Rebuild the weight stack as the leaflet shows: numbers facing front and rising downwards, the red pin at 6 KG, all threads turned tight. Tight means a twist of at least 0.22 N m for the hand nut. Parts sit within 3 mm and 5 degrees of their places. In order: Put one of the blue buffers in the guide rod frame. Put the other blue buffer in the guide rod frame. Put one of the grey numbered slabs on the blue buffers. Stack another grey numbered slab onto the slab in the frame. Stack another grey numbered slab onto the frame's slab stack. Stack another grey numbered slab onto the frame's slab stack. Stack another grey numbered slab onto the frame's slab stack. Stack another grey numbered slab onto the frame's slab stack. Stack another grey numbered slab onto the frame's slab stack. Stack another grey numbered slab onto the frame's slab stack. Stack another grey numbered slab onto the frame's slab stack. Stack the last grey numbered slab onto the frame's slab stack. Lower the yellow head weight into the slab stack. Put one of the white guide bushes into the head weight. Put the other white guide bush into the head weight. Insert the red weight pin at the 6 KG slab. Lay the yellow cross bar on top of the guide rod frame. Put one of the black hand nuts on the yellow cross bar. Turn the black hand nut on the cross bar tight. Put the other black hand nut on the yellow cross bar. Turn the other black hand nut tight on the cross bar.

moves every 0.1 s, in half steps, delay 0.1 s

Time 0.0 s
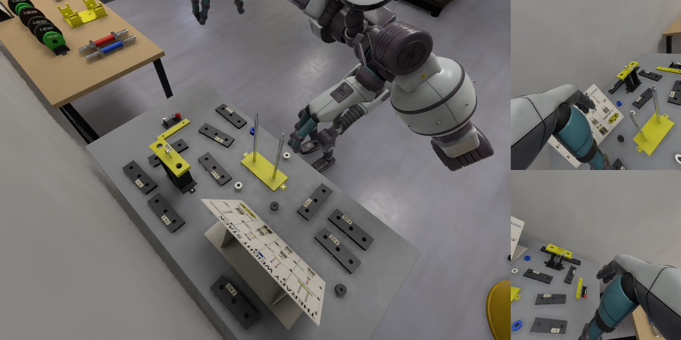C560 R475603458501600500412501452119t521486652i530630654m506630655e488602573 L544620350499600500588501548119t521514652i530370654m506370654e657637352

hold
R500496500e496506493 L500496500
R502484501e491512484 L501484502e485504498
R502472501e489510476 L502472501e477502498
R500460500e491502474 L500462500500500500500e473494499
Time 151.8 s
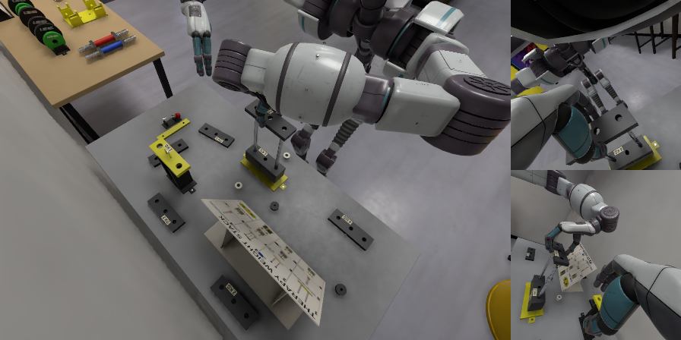C560 R464622418504595470513469406067t521514653i529601655m506601655e467600570 L515633376500600501430501429049t521479653i530409655m506408654e596574324

L501520504496502499500e496502501
L501520502e498508499
L501516502t502463490m500513496e498508499
L501512502e498508499
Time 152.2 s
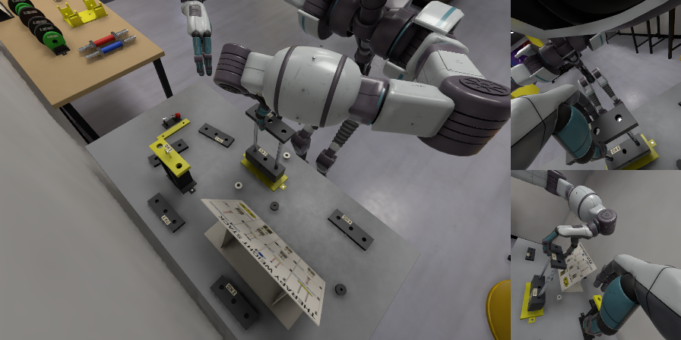C560 R464622418504595469513469406067t521514653i529601655m506601655e467600570 L515638377500600498429499430049t521479653i530409655m506408654e595576324

L500508500e500500500
L502506501e500500500
L502500501e500500500
Le500500500
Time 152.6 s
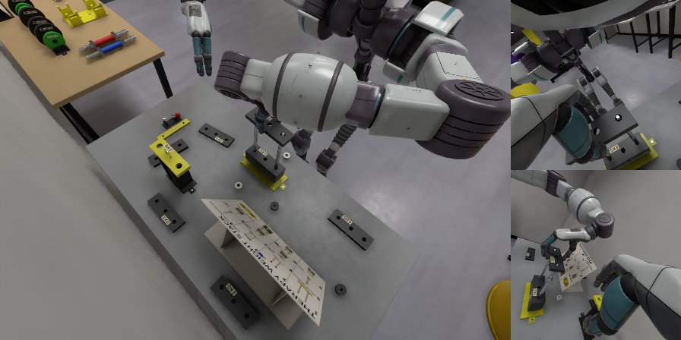C560 R464622418504595469513469406067t521514653i529601655m506601655e467600570 L515641376500600498429499430049t521479653i530409655m506408654e595577324

hold
L501494502
hold
hold
hold
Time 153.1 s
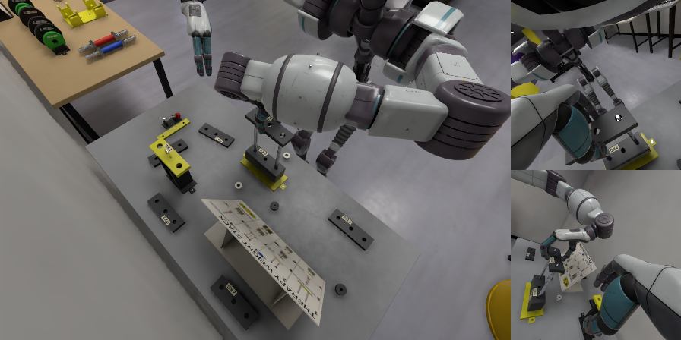C560 R464622418504595469513469406067t521514653i529601655m506601655e467600570 L515642377500600498429499430049t521479653i530409655m506408654e595577324

L502518501
L502544501e498522494
L502568499e496532493
L500576500e490538494
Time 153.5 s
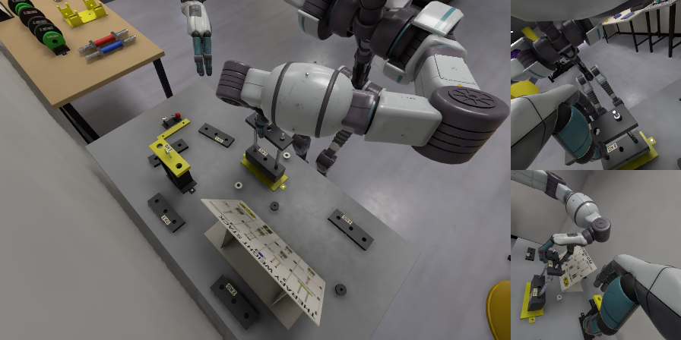C560 R464622418504595469513469406067t521514653i529601655m506601655e467600570 L515649377500600498429499429049t521479653i530409655m506408654e595580323

L501582502e490538494
L501580502e493536496
L502578501e495538495
L502578501e495542495
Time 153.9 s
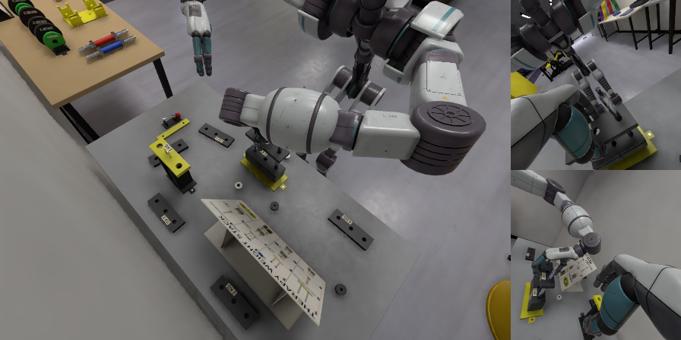C560 R464622418504595469513469406067t521514653i529601655m506601655e467600570 L515668376500600498429499429049t521479653i530409655m506408654e592589322

L502570501e491538498
L502560501e492530500
L502546501e496524499
L502534501e498522499
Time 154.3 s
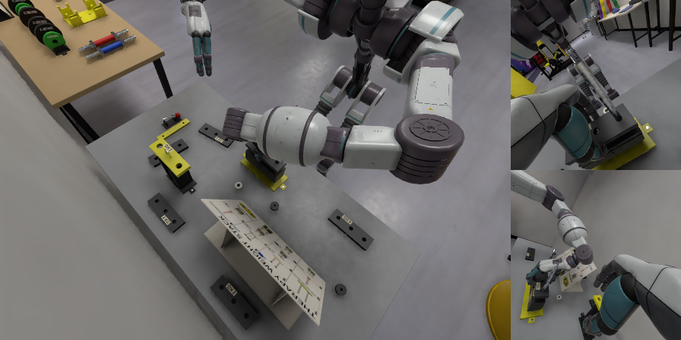C560 R464622418504595469513469406067t521514653i529601655m506601655e467600570 L515683376500600498429499429049t521479653i530409655m506408654e590598322

L502524501e496512501
L501514502e500504500
L501504502e498502501
Le498500501
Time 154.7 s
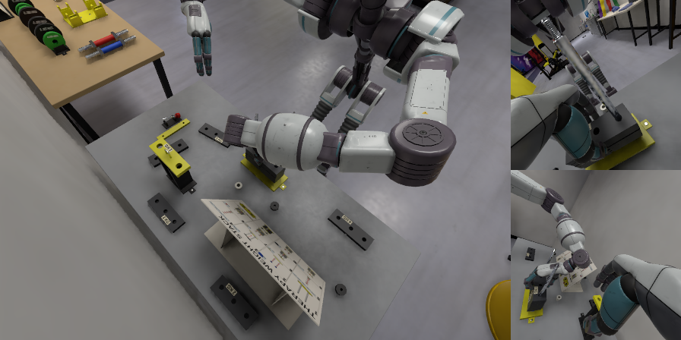C560 R464622418504595470513469406067t521514653i529601655m506601655e467600570 L515690376500600498429499429049t521479653i530409655m506409654e590601322

hold
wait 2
L502500501t501480497i500512498m500506499
Lt500499500i500501500m500501500
Lt500501500i500499500m500499500
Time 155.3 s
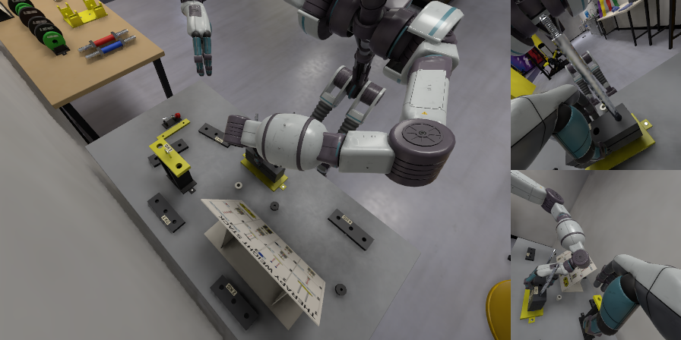C560 R464622418504595469513469406067t521514653i529601655m506601655e467600570 L515690376500600498429499429050t521480653i530409655m506408654e589602322

hold
Lt500499500i500499500m500499500
Lt500499500i500499500m500498500
Lt500503500i500495500m500495500
Lt500506499i500492500m500492500
Lt501506499i500493500
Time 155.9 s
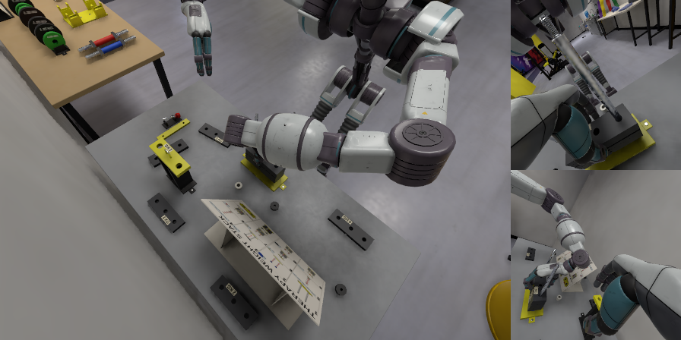C560 R464622418504595469513469406067t521514653i529601655m506601655e467600570 L515690377500600498429499430057t521483654i530406655m505405654e589602322

Lt501502500
Lt500499500
Lt500498500
R492502502t500498500i500502500m500502500 L500486500t500498500
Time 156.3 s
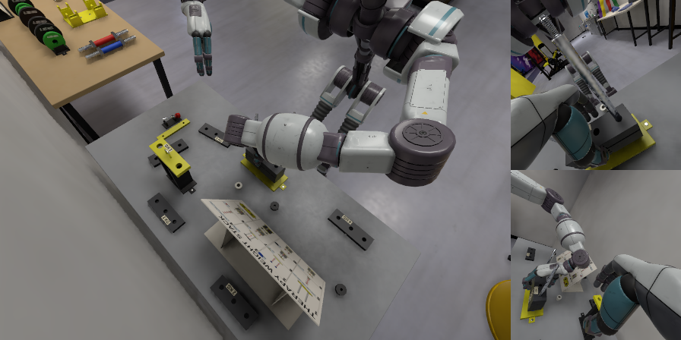C560 R464622418504595469513469406067t521514653i529601655m506601655e467600570 L515690377500600498429499430067t521487653i530399655m505399654e590602322

R479506506 L498460501e508478498
R459518509 L498430501e510460499
R439538513 L498404501e513450501
R422558511 L498388499e515442502
